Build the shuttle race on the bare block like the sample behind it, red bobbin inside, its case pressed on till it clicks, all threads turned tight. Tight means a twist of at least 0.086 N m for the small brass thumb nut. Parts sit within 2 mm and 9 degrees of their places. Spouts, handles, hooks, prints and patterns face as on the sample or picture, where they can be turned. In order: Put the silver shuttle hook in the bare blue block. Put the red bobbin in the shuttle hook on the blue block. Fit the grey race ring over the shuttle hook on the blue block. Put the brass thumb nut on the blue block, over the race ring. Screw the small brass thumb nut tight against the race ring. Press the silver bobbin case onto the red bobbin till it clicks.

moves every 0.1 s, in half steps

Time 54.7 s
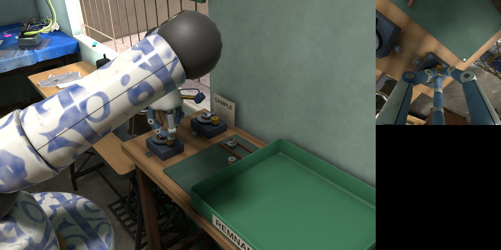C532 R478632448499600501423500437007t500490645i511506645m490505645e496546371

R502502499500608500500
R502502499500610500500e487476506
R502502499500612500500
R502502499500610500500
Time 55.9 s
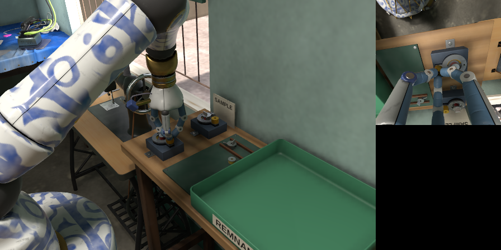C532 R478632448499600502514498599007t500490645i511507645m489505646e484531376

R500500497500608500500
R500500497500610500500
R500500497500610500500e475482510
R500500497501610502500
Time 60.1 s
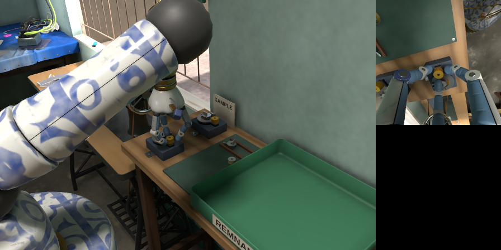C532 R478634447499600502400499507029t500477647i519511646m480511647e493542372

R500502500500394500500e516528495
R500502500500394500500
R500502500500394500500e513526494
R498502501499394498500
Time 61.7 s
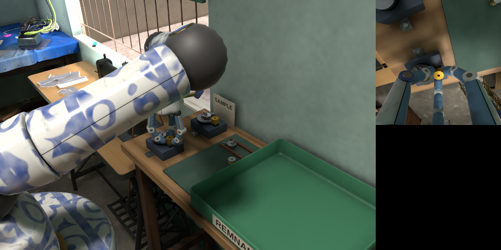C532 R478635448499600502479501402019t500483647i516509646m484509647e498551371

R499500498500506500500t500501500i496497500m505498500
R499500498500524500500t500503498i497498498m503498498e500500500
R502500499500546500500t500508496i491495495m508495495
R502500499500572500500t500513494i486493492m513492492
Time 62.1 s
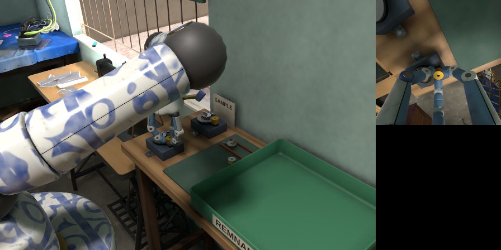C532 R478635448499600501456501410016t500484647i514508646m486508646e498551371

R500498500500594500500t500514493i485492491m514491491e491482505
R500498500500604500500i486493492
R499498498500604500500
R499498498500606500500e488478504
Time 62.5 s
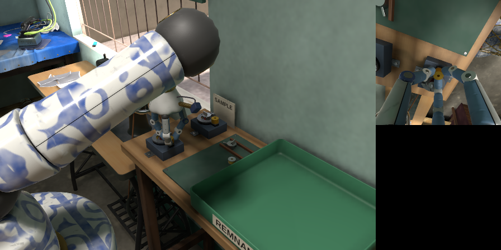C532 R478635448499600501407500464015t500485647i513508646m486507646e495546372

R499498498500606500500i487492492
R499498498500608500500
R499498498500606500500e485476504
R499498498501606502500
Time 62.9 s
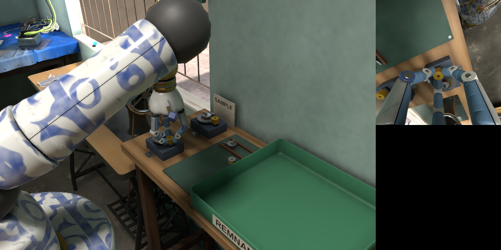C532 R478635448499600501408498540015t500485647i513508646m486507646e492541373

R500498500501606502500
R499498498500606500500e481476508
R499498498500606500500
R500496500500606500500
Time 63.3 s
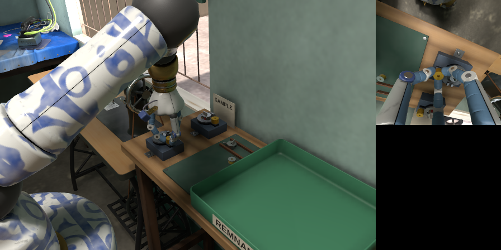C532 R478635448499600501463498593015t500485646i513508646m486508646e488536375

R500496500500606500500e479478509
R500498500500606500500
R500498500500606500500
R500496500500604500500
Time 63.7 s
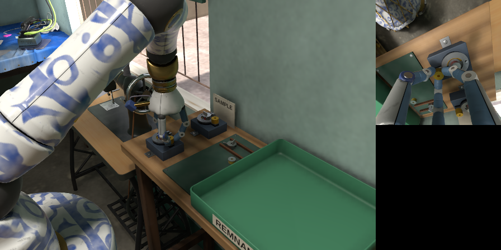C532 R478635448499600501539500592015t500485646i514508646m486508646e483531377

R500496500502606499500e476478509
R500496500502606499500
R500496500500608500500
R500496500500606500500
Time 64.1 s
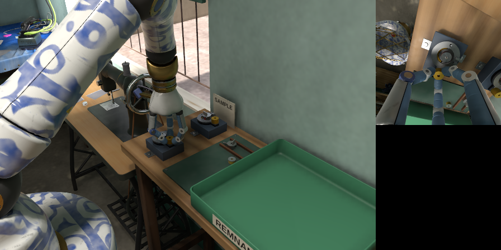C532 R478636448499600501593501538015t500485646i514508646m487508646e478527380

R500496500502606499500
R500496500502606499500e472482510
R502496499500606500500
R502496499500606500500
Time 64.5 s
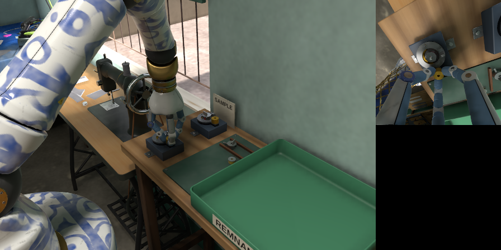C532 R478636448499600501593502462015t500485646i514508646m487508646e471524383

R500496497500602500500
R500496497500584500500
R502496499500562500500
R502496499500534500500
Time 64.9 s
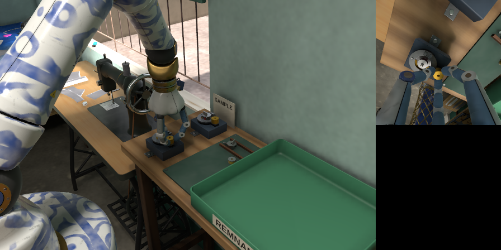C532 R478636448498600502559502419015t500485646i514508646m487508646e466521386

hold
R500496497
hold
Rt500510496i489494495m510493495
Rt500503499i496498499m503497499
R500496497499496498500t500499500i501500500m499500500
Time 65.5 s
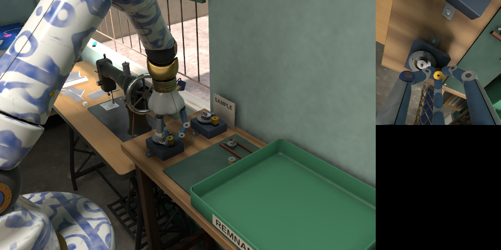C532 R478636448498600502557502418016t500484647i514508646m486507646e465521386

Ri501501499m499501499
R500496500500494500500t500499499i501501499m499501499
R500496500500476500500t500499499i502501500m498502500e514502491
R500496500500454500500t500497499i503502500m497502500
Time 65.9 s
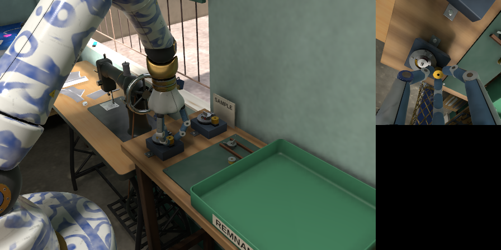C532 R478635448499600501564502423020t500482647i516509646m484509646e466521385

R499496498500426500500i502501500
R500496500500406500500t500498500
R500498500500396500500
R500500500500394500500t500499500i501501500m499501500e535516482
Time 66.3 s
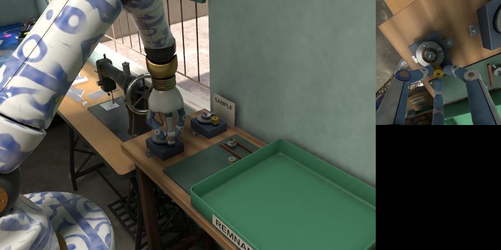C532 R478634448499600502597501475025t500479646i518510646m482510646e471523383

R500500500500394500500i501501501m499501501
R500500500500394500500
R500500500498394501500
R500500500498394501500e533522486
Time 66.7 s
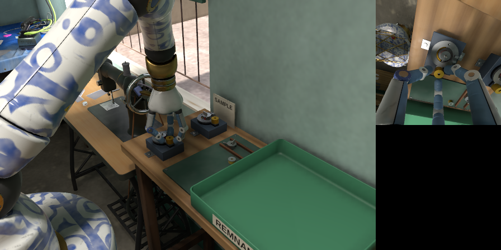C532 R478634448499600502586500551028t500478646i519511647m481511647e477526379

R500498500500394500500
R500500500500394500500
R500500500500392500500e530526489
R500500500500394500500
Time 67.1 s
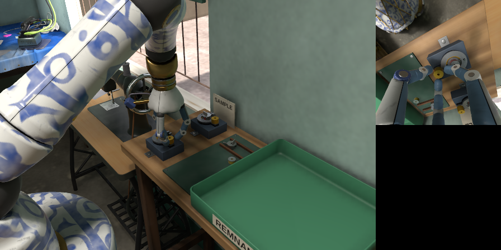C532 R478634448499600502525499597028t500478646i519511647m481511647e483531377

R500500500500394500500
R500500500500394500500e525526490
R500500500499394498500
R500500500499394498500e524528491
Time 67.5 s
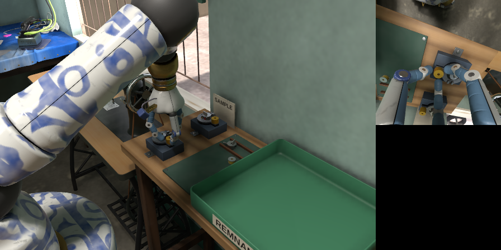C532 R478634448499600502449498586028t500478646i519511647m481511647e489536374

R498500501500396500500
R500500500500394500500
R500500500500394500500e518526493
R499500498499394498500
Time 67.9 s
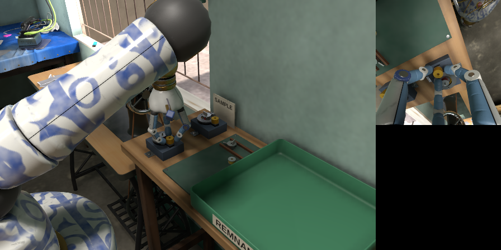C532 R478634448499600502403498526028t500478646i519511647m481511647e493541373

R500500500499394498500e515526496
R500500500500394500500
R502500499500394500500
R500500500500394500500e513526494
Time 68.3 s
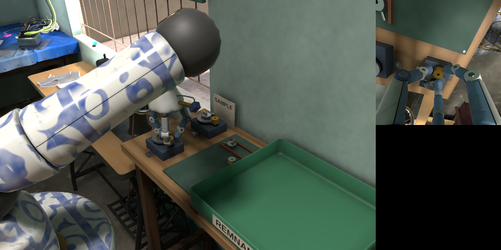C532 R478634447499600502413500451028t500478646i519511647m481511647e496546371

R498502501500394500500
R500504500499398498500
R499504498499414498500e509522498
R499504498500438500500
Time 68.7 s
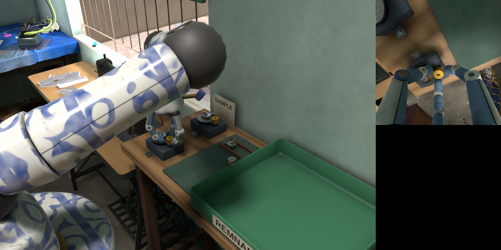C532 R478634448499600501467501406028t500478646i519511647m481511647e498551371

R502504499500468500500
R500500500500490500500
hold
hold
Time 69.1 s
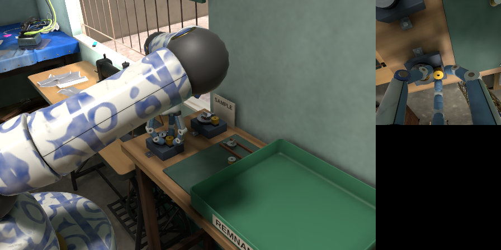C532 R478635447499600501481501402028t500478646i519511647m481511647e499552371

Rt500502500i497498500m503498500
R500500500500502500500t500504500i495497500m505497500
R500500500500504500500
Rt500504501i495497500m505497500
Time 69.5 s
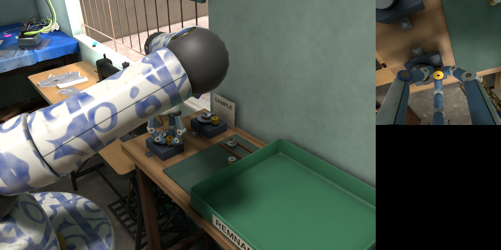C532 R478635447499600501479501402019t500482646i515509647m485509647e499552371

R500498500500502500500t500504500i499499499m505497499
R500498500500506500500t500502499i496498498m504498498
R500500500500524500500t500506497i490494495m509495495
R500500500502546499500t500510495i485492492m513492492
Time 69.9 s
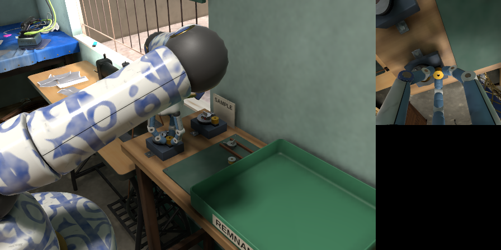C532 R478635447499600501467501405016t500483647i514508647m487508647e498552371

R500498500502572499500t500508496i488494494m510493494
R500498500500594500500i488494494m511493494e493484504
R500498500501604502500t500509496i487493493m512492493
R502498499501606502500t500510495i485492492m513491492
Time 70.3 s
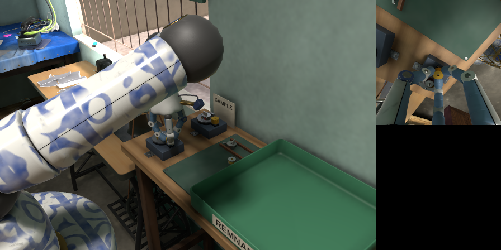C532 R478635448499600502415500447015t500483646i514507646m487508646e497548371

R502498499500606500500i485492491m514491491e488478504
R500498500500606500500
R502498499500606500500i485493492
R502498499500606500500e485476507
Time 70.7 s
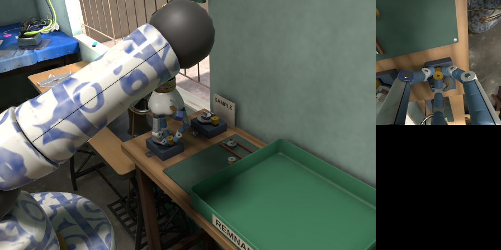C532 R478635448499600501402499521015t500484646i513507646m487508646e494543373

R502498499500608500500
R502498499500606500500
R500498497500606500500e482476507
R500496497500606500500
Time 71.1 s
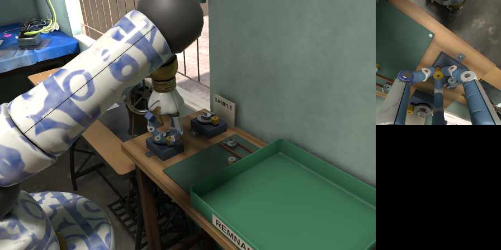C532 R478635448499600501446498584015t500484646i513508646m487508646e490538374

R500498497501606502500
R499496498500606500500e478476508
R500496497500608500500
R500498497500606500500
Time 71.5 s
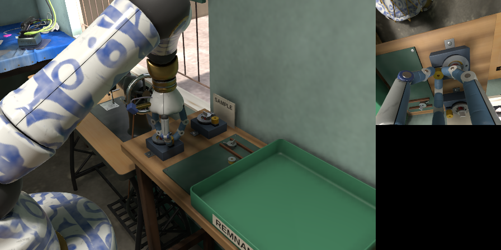C532 R478635448499600502521499598015t500484646i514508647m487508646e485533376

R499496498500604500500
R499496498500606500500e476478509
R499496498500606500500
R499496498500606500500m513490492
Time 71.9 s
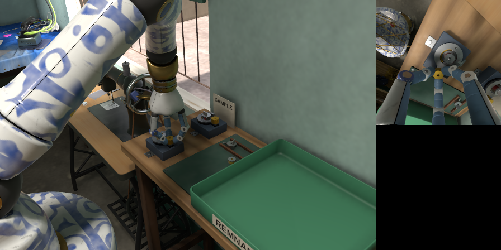C532 R478635448499600501583500556015t500484646i514508647m487508646e480528379

R499496498500606500500
R499496498502606499500
R499496498500606500500e472484510
R499496498500606500500
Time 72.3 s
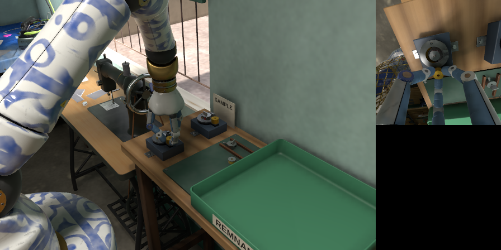C532 R478636448499600501598502481015t500484646i514508647m487508646e473524382

R499496498500606500500
R499496498500602500500
R500496500500586500500e479490509
R500494500500560500500
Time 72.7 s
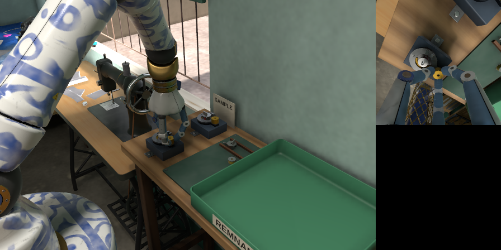C532 R478636448499600502565502424015t500484646i514507647m487508646e468522385

R499496498500534500500
hold
hold
hold
R500496500500498500500t500505497i492496496m507495496
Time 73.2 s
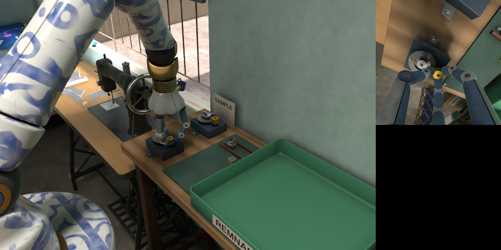C532 R478636448499600502557502418015t500484646i514507647m487507646e466522385

Rt500499500i499500500m501500500
R500496500500496500500i501500500m499500500
R499496498500492500500t500499500i501501500m499501500
R499496498500476500500t500498500i502501499m499501499
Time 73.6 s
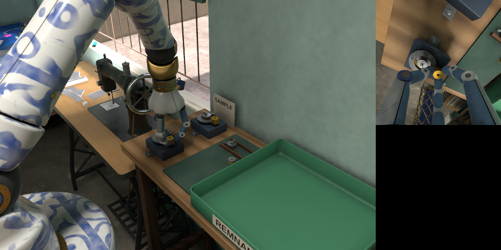C532 R478635448499600502560502420019t500482646i515509647m485508647e467522385

R500496500500456500500t500497499i502501499m498501499
R500496500500428500500t500497500i503501500
R500496500500406500500t500499500i502501500m497501500e530510483
R502496499500396500500i502501500m497502500
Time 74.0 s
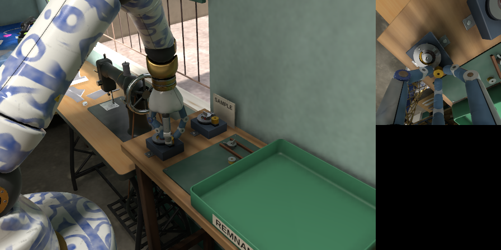C532 R478634448499600502590502457024t500479646i518510647m483509646e470523383

R502498499500394500500t500500501i501501500
R500500500500394500500
R500500500500394500500t500499500e534520485
R500500500500392500500m500500501
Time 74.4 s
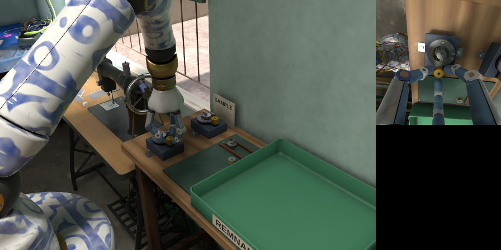C532 R478634448499600502594500533027t500479647i519511647m481511646e477526380

R500500500500394500500
R498500501500396500500
R500500500500394500500e531524488
R502500499500394500500
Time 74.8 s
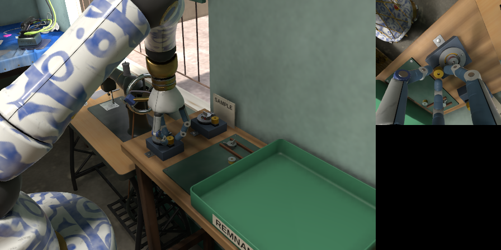C532 R478634448499600502544499590027t500478646i519511647m481511647e483530377

R502500499500392500500
R498500501500394500500e525528490
R498500501499394498500
R500500500499394498500
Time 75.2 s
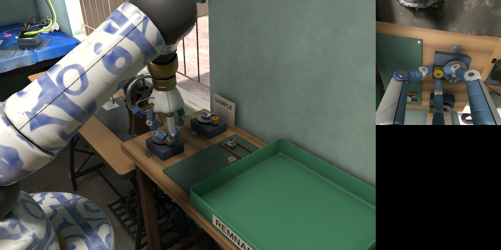C532 R478634448499600502467498595027t500478646i519511647m481511647e488535374

R500500500500394500500e522528492
R500500500500394500500
R500500500500396500500e519526492
R497500500499396498500
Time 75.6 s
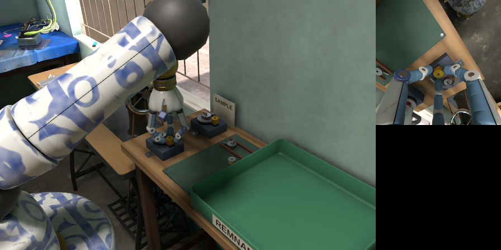C532 R478634448499600502411498545027t500478646i519511647m481511647e492540373

R500500500499394498500e516528495
R500500500500394500500
R500500500500394500500
R500500500500394500500e513524494
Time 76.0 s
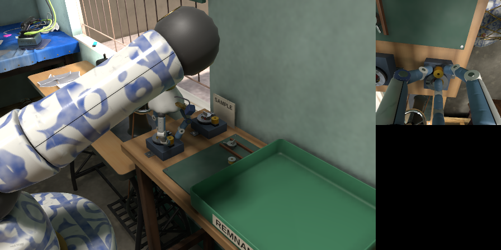C532 R478634448499600502405499469027t500478646i519511647m481511647e495546371

R499500498499394498500
R500502500500392500500e513526494
R500502500500396500500
R500504500500416500500
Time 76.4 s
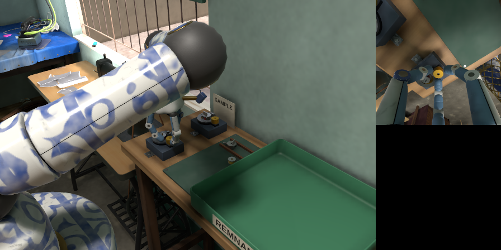C532 R478634448499600502453501411027t500478646i519511647m481511647e498551370

R499504498499438498500e506516498
R499504498500466500500
hold
hold
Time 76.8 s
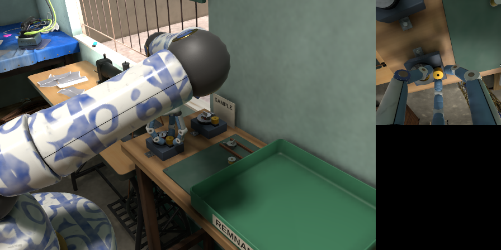C532 R478635447499600502481501402027t500478646i519511647m481511647e499553370

hold
R500498500500502500500t500504500i496498500m505497499
hold
R500500500500504500500t500504500i496498500m505497500
